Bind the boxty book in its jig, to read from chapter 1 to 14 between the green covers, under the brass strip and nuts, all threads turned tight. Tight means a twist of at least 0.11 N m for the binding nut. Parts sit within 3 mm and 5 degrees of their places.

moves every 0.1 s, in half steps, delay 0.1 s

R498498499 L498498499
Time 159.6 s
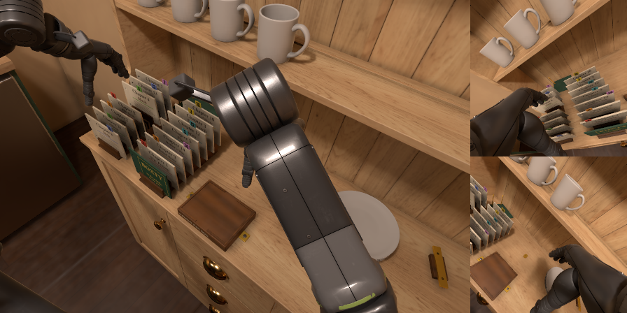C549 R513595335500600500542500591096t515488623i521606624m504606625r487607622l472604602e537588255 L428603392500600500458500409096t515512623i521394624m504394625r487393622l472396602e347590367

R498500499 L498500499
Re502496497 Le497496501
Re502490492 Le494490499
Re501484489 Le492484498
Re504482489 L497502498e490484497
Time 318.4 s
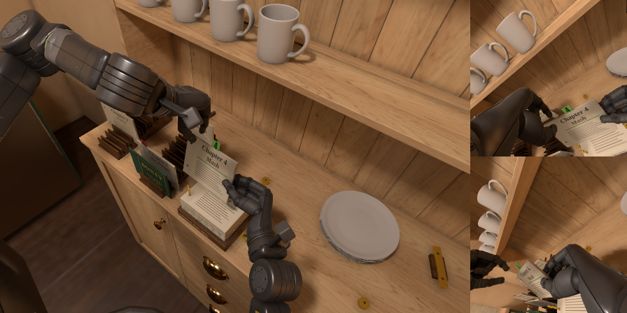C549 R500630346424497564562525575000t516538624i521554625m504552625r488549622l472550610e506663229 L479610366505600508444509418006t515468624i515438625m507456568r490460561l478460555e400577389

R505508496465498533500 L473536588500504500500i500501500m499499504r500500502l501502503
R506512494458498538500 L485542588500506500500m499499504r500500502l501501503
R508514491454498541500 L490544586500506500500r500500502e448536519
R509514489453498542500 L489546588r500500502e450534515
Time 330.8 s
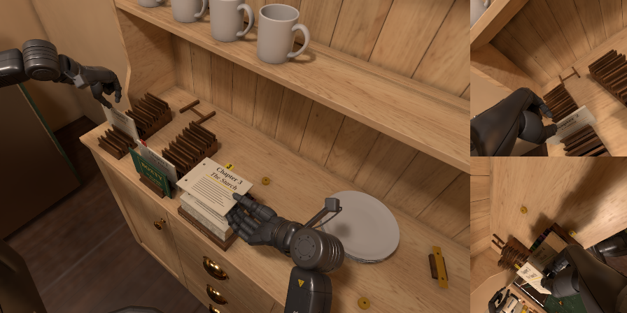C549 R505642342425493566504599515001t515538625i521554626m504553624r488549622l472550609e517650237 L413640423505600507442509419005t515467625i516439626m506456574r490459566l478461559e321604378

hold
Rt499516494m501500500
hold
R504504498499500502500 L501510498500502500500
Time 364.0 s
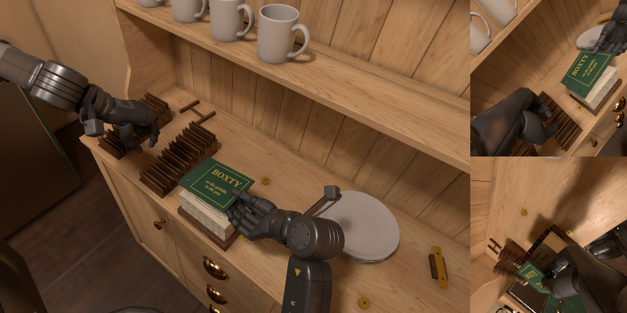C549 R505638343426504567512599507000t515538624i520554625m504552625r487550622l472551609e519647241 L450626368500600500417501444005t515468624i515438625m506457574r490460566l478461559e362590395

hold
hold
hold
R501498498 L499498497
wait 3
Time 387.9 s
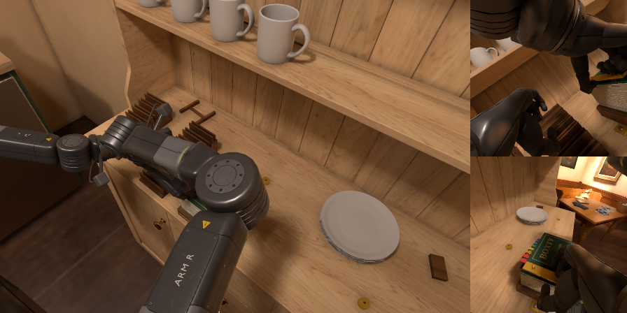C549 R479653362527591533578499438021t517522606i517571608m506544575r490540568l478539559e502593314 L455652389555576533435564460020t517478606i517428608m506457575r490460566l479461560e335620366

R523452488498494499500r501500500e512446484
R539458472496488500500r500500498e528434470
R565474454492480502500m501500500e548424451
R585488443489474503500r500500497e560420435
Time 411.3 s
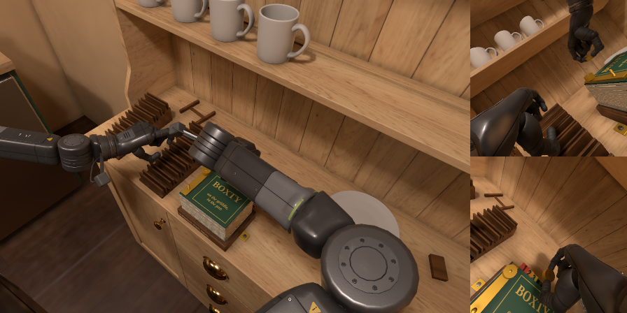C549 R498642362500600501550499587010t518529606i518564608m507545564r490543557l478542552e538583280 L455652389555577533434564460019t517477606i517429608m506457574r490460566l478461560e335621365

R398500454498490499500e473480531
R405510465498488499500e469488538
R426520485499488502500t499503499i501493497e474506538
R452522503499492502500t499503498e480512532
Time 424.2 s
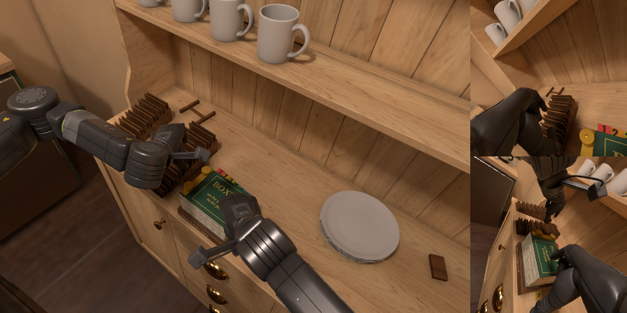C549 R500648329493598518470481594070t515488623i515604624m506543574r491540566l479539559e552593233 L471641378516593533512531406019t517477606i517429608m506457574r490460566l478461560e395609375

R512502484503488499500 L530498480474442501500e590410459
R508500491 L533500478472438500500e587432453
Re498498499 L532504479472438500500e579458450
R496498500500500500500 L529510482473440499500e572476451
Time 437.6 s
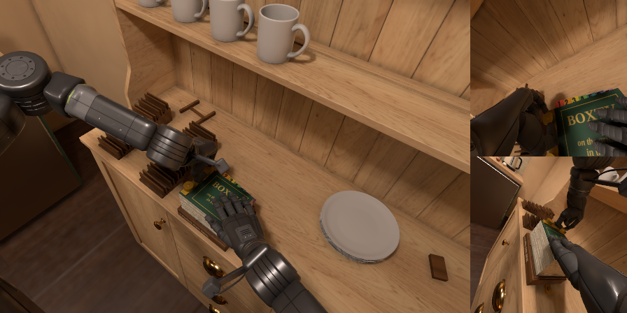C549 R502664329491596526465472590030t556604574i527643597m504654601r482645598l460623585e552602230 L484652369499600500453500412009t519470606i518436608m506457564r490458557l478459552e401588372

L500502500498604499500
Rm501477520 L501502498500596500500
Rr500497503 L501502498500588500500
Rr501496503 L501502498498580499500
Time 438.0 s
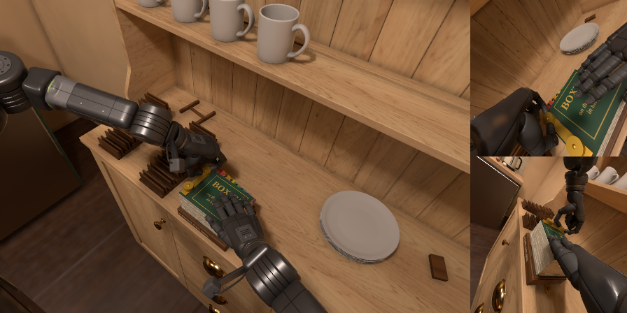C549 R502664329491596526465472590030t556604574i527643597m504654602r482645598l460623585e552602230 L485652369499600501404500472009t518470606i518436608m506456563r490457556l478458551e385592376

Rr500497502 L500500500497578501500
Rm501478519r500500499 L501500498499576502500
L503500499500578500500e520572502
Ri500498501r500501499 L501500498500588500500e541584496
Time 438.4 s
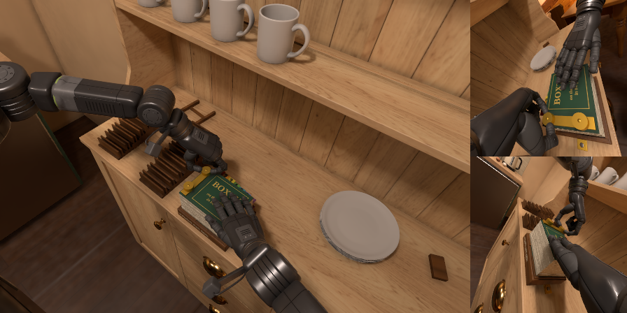C549 R502664329491596526465472590030t556604574i527643597m504654602r482644597l460623585e552602230 L485652369500600501403499526009t517470606i518436608m506456563r490457556l478458551e385601377

Rm501478519 L501500498499598502500
R499520497m502478519 L501500498499590502500
L501500498498572499500t500495498m500499500
R498520496i500500501r500500501 L499500497500544500500t500498499i501504498
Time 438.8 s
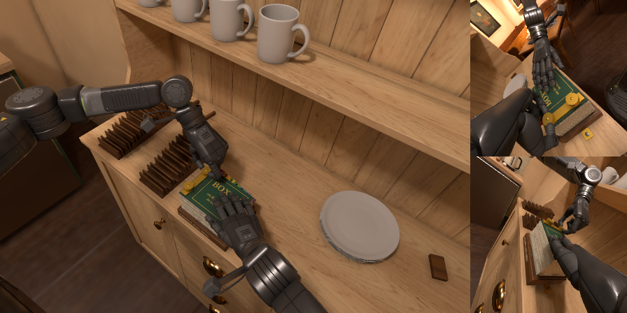C549 R502664329491596526465472590030t556604574i527643596m505654602r482645597l460623585e552602230 L485652369500600500436500577009t518470606i518437608m506455563r490457556l478458551e398610374

Rm501478518 L498500499500522500500t499500500i500499500m500501500
Lt500501500m500501500
Ri500498503 L498500499502498501500t500502500i500498500
Rm501477519 L500500500502480501500t500503500i500497500
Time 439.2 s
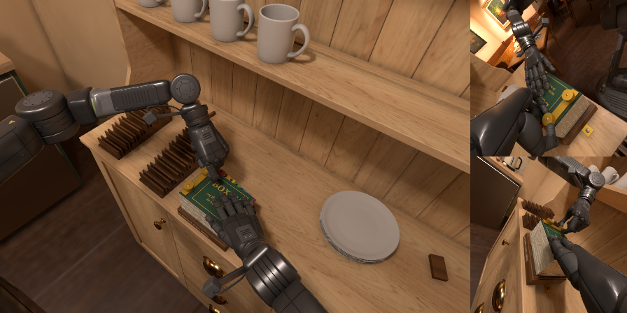C549 R502664329491596526465473590030t556604574i527644596m505654601r482645597l460623585e552602230 L485652369500600500443500582011t518472607i518435608m506456563r490457556l478458551e400610373

Rr500499501 L499500502502460501500t499505501i499496500
Ri500498502 L496500502500436500500t499506500i499494500m500501505r500502503l501502502e444490517
Rr500499500 L495500504500416500500m500501507r500502506l500501503
Rm500477519 L495500504500410500500t500501499m500501507r500501504l501502505
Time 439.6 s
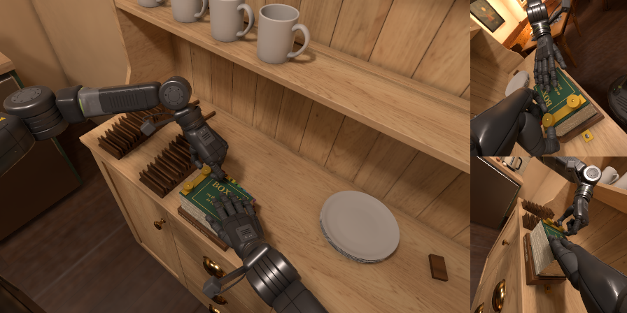C549 R502664329491596526465472590030t556604574i527643597m505654601r482645597l460623585e552602230 L485652369499600501415499552020t517478607i517430608m506457567r490459559l478459553e390608376

Ri500498502 L497498501501410498500m500500506r500501503l500501503e454460508
L497498501499416497500m500499505r500500502l500500502
Rm501477519 L499498502499416497500l500500502
L499500502498414499500r500500502e505480498
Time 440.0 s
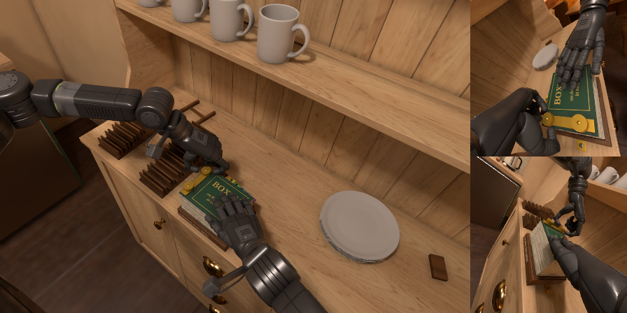C549 R502664329491596526465473590030t556604574i527643597m504653602r482645597l460623585e552602230 L485652369500600501400500493020t517478606i517429608m506456574r490459562l478460556e383601377

L499500502500412500500r500500502
L498500503500406500500r500500502l500500502
L498498503500398500500r500500502
Rm501477520 L499498502500394500500l501500501e576488483
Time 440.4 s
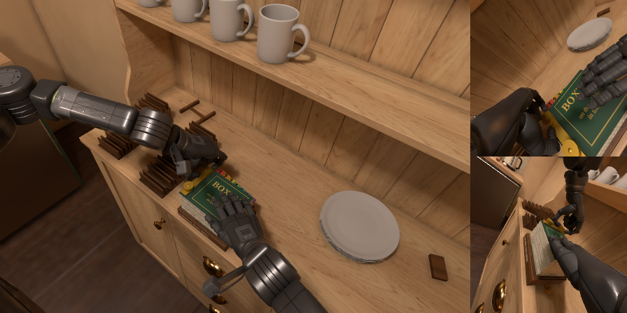C549 R502664329491596526465473590029t556604574i527643597m504653602r482645597l460623585e552602230 L484652369499600500426500433020t517478606i517429608m506456574r490459565l478460559e390599376

L500498500500392500500r500501501
L498500499502390501500l501501501e593498470
L497500498502390501500e594502464
L497500498500390500500e592476455
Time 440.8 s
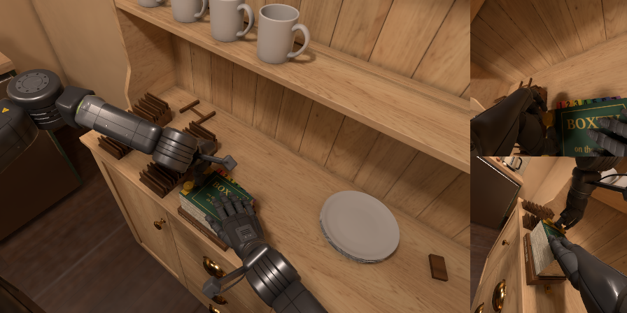C549 R502664328491596526465473590030t556604574i527643597m504654602r482645597l460623585e552602230 L484652369500600500494500400020t517477606i517429608m506456574r490460566l479461560e408598370

L498502499499390502500e592450444
L499496502502390501500
L500498500500398500500t500496500i500504499
Rm501477519 L498502499500418500500i501505499e550518464
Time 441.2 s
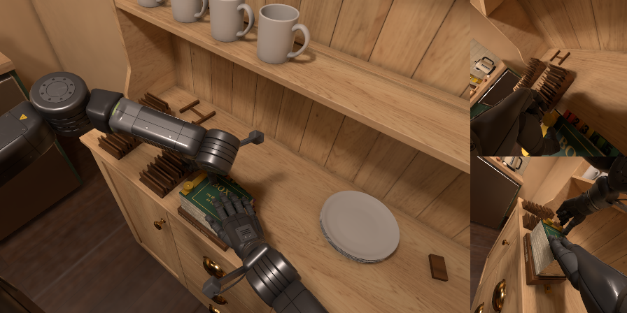C549 R502664328491596526465473590030t556604574i527643597m504654602r482645597l460623585e552601230 L484652369500600501565500424019t517477606i517429608m506456574r490460566l479461560e424594360

L497500501500440500500i501505500e537500471
L499498502500468500500t501497500i501505500
Ri500499502m501476519 L499498502500488500500i500505500
Lt500503500i500505500
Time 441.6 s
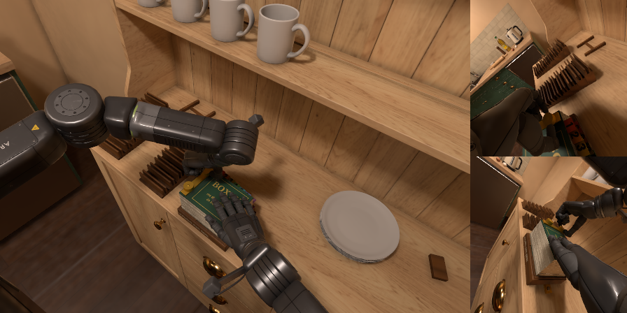C549 R502664329491596526465472590030t556604574i527643597m505654602r482645597l460623585e552602230 L484652368500600501584501445012t517473606i518435608m506456574r490460566l479461560e429594356

Lt500501499i500501499
Lt500497499i501503498m500500498r500499498l500499498
Ri500499501 Lt500493498i501506497m500500497r500500497l500500497
Lt500493498m500500497l501500497
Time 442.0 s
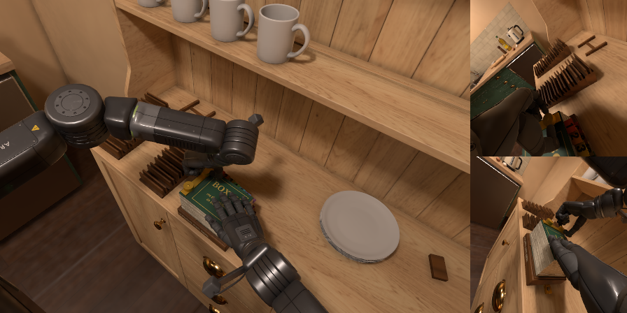C549 R502664329491596526465472590030t556604574i527644597m504653602r482644597l460623585e552602230 L484652368500600501584501445011t517472606i518437607m507456572r490460564l479461558e429594356

Ri500499500 Lt500493498i501508497m500500497r500500497l501500497
Rm500477519 L499500502t501493498m500500497r500500497
Lm500500497l500500498
Li502509496m500500497r500500497l500500498
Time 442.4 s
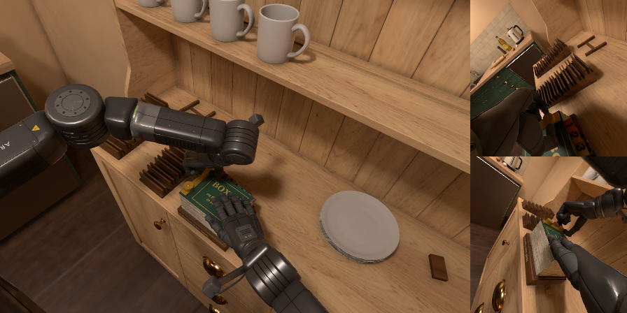C549 R502664329491596526465473590030t556604574i527643596m504653602r482644597l460623585e552602230 L484652368500600501584501445010t517471606i518436608m507456569r490460561l479461555e429594356

Ri500498502m501477520 Lm500500497l500500498
hold
Rr500499501 Lm500500497r500499498l500499498
L500502504498516499500
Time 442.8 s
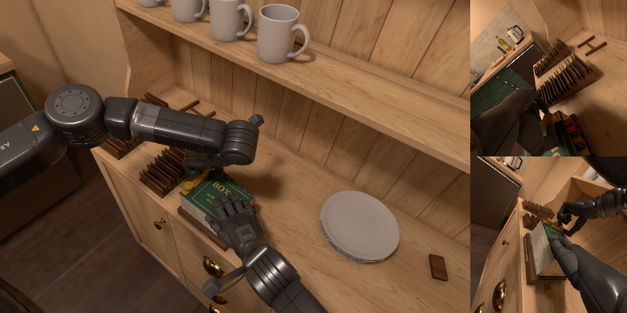C549 R502664328491596526465473590030t556604574i527643596m504654602r482644597l460623585e552602230 L484652368500600501584501445010t518471606i518436608m507456565r491460558l479460553e429594356

Rr500501500 L500502504498538499500
Rr500501500 L500502504500566500500m500499498r499499499l500499499
L500502504500590500500
L500502504499604502500
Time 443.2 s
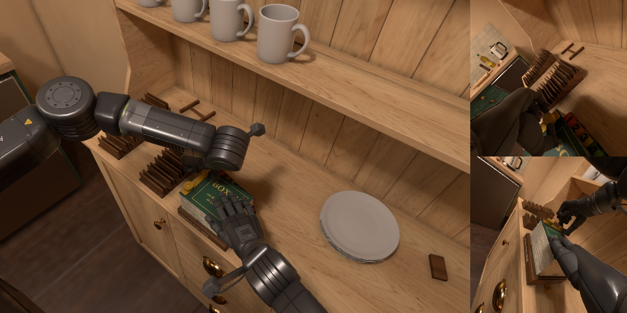C549 R502664328491596526465473590030t556604574i527643597m504654602r482645597l460623585e552602230 L484652369500600501553500415011t518471606i518436608m507455563r490459557l478459552e422591361

L500502504499610502500r500499499l500499499
Ri500499502 L500502504499608502500
Rm501476519 L502502505500610500500
Ri500498503 L502502504498610499500e409498536
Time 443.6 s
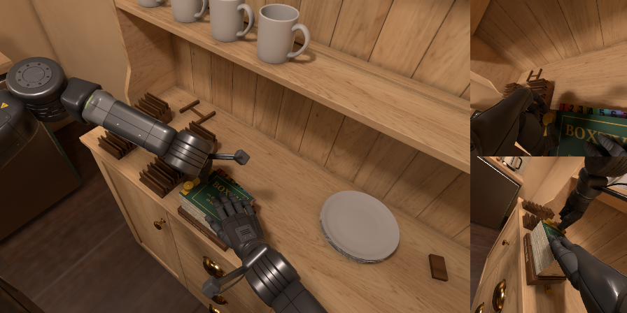C549 R502664328491596526465473590030t556604574i527644597m504654602r482645597l460623585e552602230 L484652369499600501478500402011t518471606i518436608m507455562r490458556l478458551e405588370

L502502504498610499500
L501502503499606502500
L502502501499602502500e432512519
L502502501498596499500
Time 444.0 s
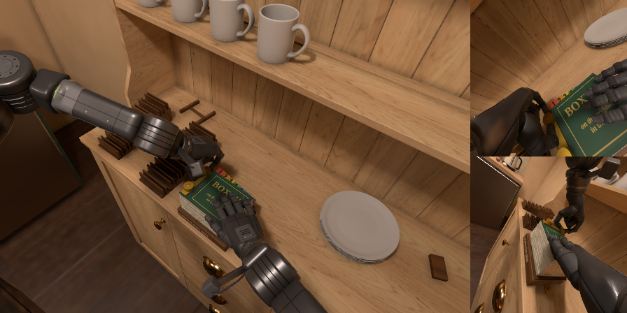C549 R502664329491596526465472590029t556604574i527643597m504653602r482645597l460623585e552602230 L484652369499600501422500437011t518471606i518436608m507455562r490458556l478458551e392589374

Rm501477519 L502502501498588499500
L502502501498580499500
Ri500499501 L502502501500578500500
L502502501500578500500
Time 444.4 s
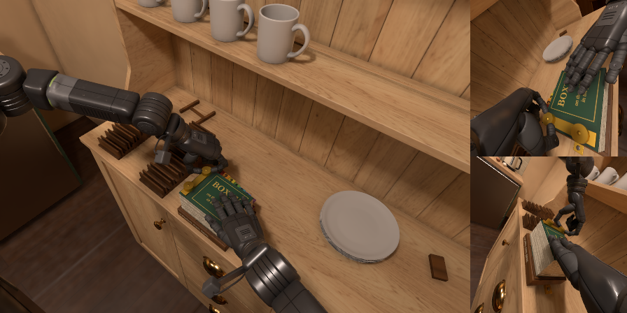C549 R502664329491596526465472590029t556604574i527643597m504653602r482645597l460623585e552602230 L485652369500600500400500501011t518471606i518436608m507455562r490458556l478458551e384595377

Rm502477519 L503502499500578500500e525574500
L503502499499588502500e542580494
L500502500499596502500
L501500498500588500500
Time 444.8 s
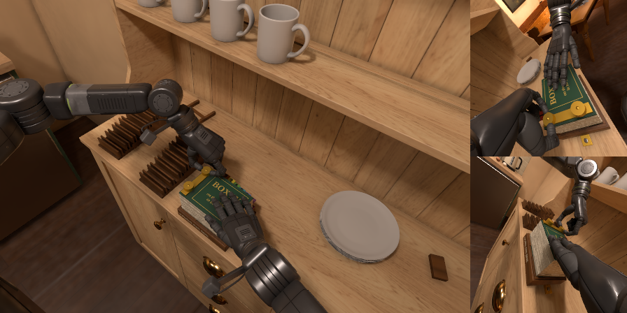C549 R502664329491596526465472590029t556604574i527643597m504653602r482645597l460623585e552602230 L485652369500600500419500558011t519471607i518436608m507455562r490458556l478458551e392609376

L501500498500570500500t499495497i501507497r500499500
Ri500499501 L498500499499544502500t499498499i500503499
L498500499501520503500t500501500i500499500r500501500
Li500499500r500501500
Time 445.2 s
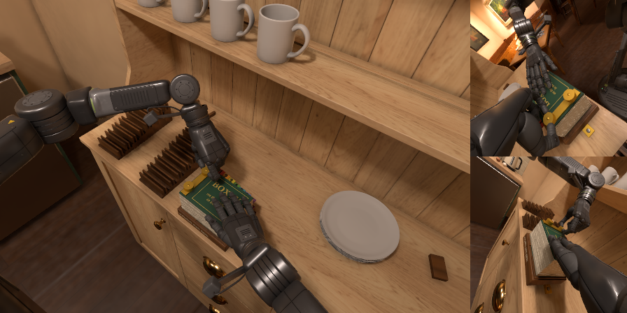C549 R502664329491596526465472590029t556604574i527643597m505653602r482645597l460623585e552602230 L485652369500600500443500582011t519472607i518436608m507455562r490458556l478458551e401610373

Rm501477520 L497500501502498501500t499502500i500498500
L499500502500480500500t499503500i500497500
Rm501477520 L499500502500458500500t499505500i499495500m500500501
Ri499499501 L496500502500434500500t499506501i499494500m500501505r500501504l500501501e440488517
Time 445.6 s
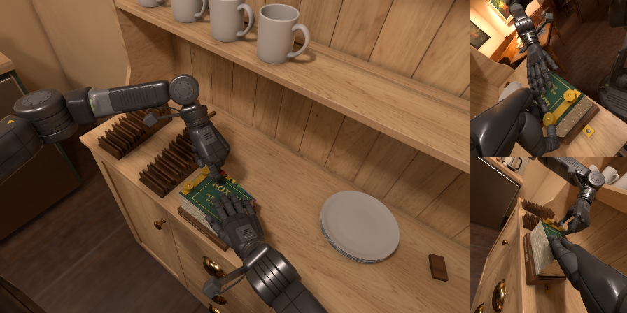C549 R502664328491596526465472590030t556604574i527644597m505654602r482645597l460623585e552602230 L486652369500600501432499573016t518475607i518433608m507455563r490458556l478458551e397610374

Rm501477520 L495500504500414500500t499504500i499496500m500501506l501502505
L495500504500408500500t499500500m500500506r500501507l500502504
Rm501478519 L497498501499410497500m500500506l501502506
Rm501478519 L497498501499414497500m500500505r500500504
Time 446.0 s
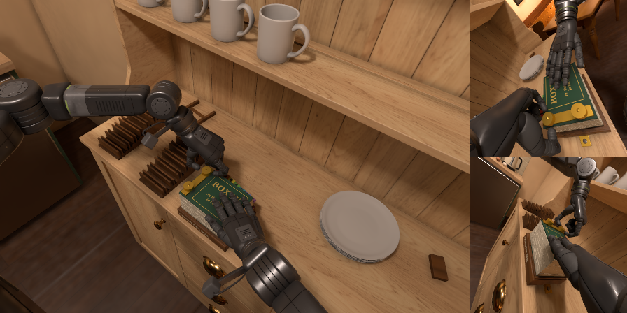C549 R502664328491596526465473590030t556604574i527644596m504654602r482645597l460623585e552602230 L485653369499600501402499520021t517478607i517429608m507456570r490460563l478460555e385605377

Ri500499502 L497500501498418499500m500501504l501501504
L499500502500418500500r500500502
Rm501478519 L499500502500412500500
Ri500497502 L499498502500404500500
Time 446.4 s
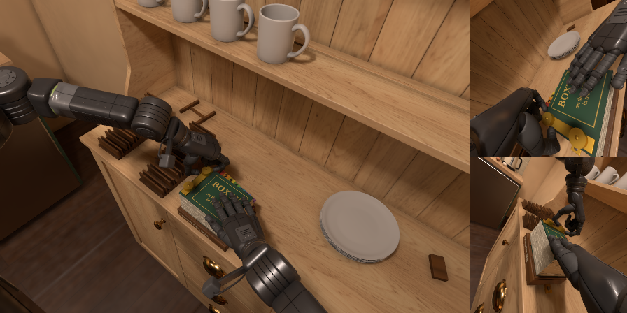C549 R502664328491596526465473590030t556604574i527644597m504654602r482645597l460623585e552602230 L485653369499600501405499469019t517477607i517429608m507457574r490460565l479461559e384600377

Ri499496503 L498498503500398500500
Ri500498502 L498498503501392498500
Rm501478518 L499500502501390498500
Ri500499502 L498500499500390500500t500501500e597498467
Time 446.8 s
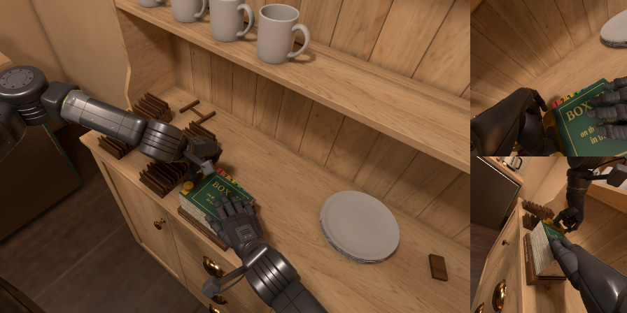C549 R502664329491596526465473590030t556604574i527643597m504654602r482645597l460623585e552602230 L484652369501600500459500409019t517477607i517429608m507457574r490460566l479461559e399598374

L498500499499390502500
Rm501477519 L498500499499390502500e592488455
Ri500499501 L497504498499392502500e589472449
L498498499502390501500
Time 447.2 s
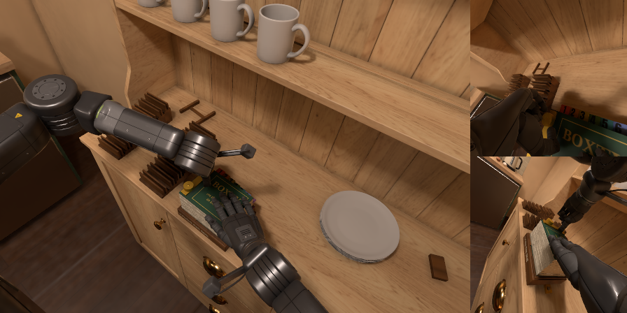C549 R502664328491596526465473590030t556604574i527644597m504654601r482645597l460623585e552602230 L484653369500600500534500406020t517477607i517429608m507457574r490460566l479461559e417595365

L500496500500398500500t501495500i501505500e568506453
Ri500498501 L498500499499420502500e550498460
L499498502500446500500i501505500e536488470
Ri500498502 L499498502500472500500i500505500
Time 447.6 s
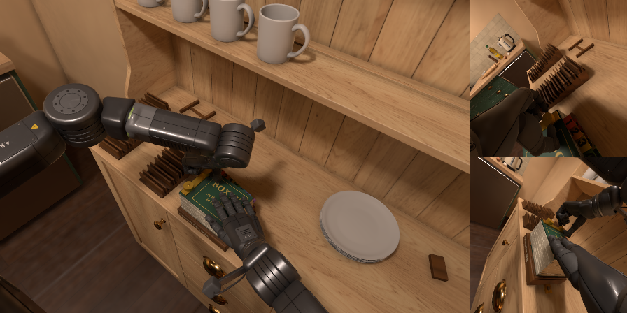C549 R502664329491596526465473590030t556604574i527643596m505654601r482645597l460623585e552602230 L484652369500600501581501441013t517473607i518434608m507457574r490460566l479461559e428595357

Ri500499501 L497502501500490500500t500499500i500505500
Lt500498500i500501500
Ri499499502m501476520 Lt499501499i500501499
Lt500498498i501504498m500500499r500500499l500499499
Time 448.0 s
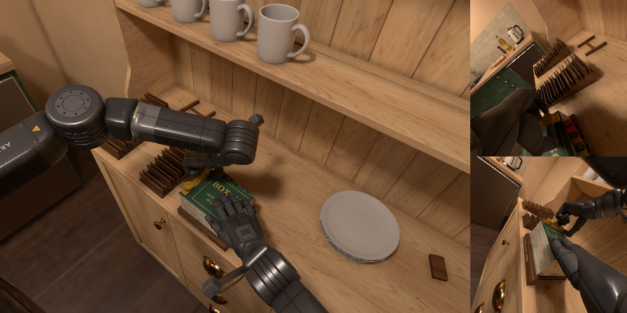C549 R502664329491596526465473590030t556604574i527644596m505654601r482645597l460623585e552602230 L484652369499600501584501445011t518472607i518436608m507457574r490460566l479461559e429595356

Lt500495497i501507496m500500497r500500497l500500497
Ri500498502 L499498502500508500500t500494498i501508497l501500497e497492501
Ri500498502 L499498502500528500500t500493498i501509497m500500497r500500497l501500497e486482508
L498500503500554500500m500500497r500500497l501499497e471490523
